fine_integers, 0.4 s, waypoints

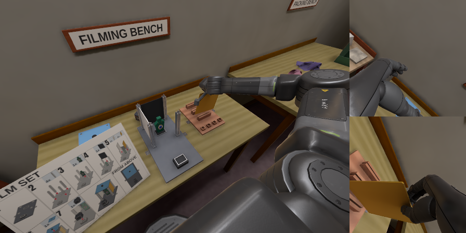R 503 -543 225, 7 -62 -78, 100 0 10, 0, tips 15 40 124, 23 53 125, 5 51 126, -9 40 61, -20 39 55. L 454 385 495, 59 -73 -34, -74 -66 12, 96, tips 15 12 123, 21 -106 124, 4 -106 125, -13 -107 122, -28 -104 102. Base. Head -31 46. Camera 60 -42 694, 59 -36 -72, -52 -85 0
50299,-54309,22514,18385,17702,-5425,0,1528,3970,12398,2282,5337,12479,550,5150,12562,-934,3959,6087,-2040,3882,5473,45412,38540,49540,20372,-8164,13491,9600,1503,1198,12309,2112,-10565,12424,395,-10619,12530,-1256,-10690,12154,-2816,-10438,10221,0,0,0,-5462,8037

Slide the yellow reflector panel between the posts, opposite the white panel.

50334,-54327,23626,18359,17747,-5420,0,1732,5891,11543,2127,4517,12142,481,4181,12068,-1026,4048,5714,-2076,3991,5150,45440,38537,49523,20371,-8148,13478,9600,1501,1195,12310,2112,-10563,12425,394,-10616,12531,-1257,-10692,12153,-2816,-10437,10222,-4,-1,1,-5456,8038
